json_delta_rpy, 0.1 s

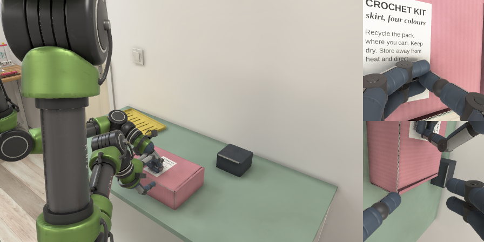R 394 -87 970, 85 3 -53, 51 23 83, 50, tips 0 -34 145, 12 33 146, -12 33 147. L 500 -12 900, 30 -41 -86, -10 -91 40, 0, tips 0 4 143, 12 -2 145, -12 -4 143. Base. Camera -152 -630 1553, 70 55 -45, 63 -78 2

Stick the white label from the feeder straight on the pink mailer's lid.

{"left": {"position": {"x": 16.4, "y": -0.1, "z": 0.3}, "thumb": {"thumb_x": 0.0, "thumb_y": 2.4, "thumb_z": 1.1}, "index": {"index_x": 0.0, "index_y": -2.2, "index_z": 0.9}, "middle": {"middle_x": 0.0, "middle_y": -1.9, "middle_z": 0.8}}}
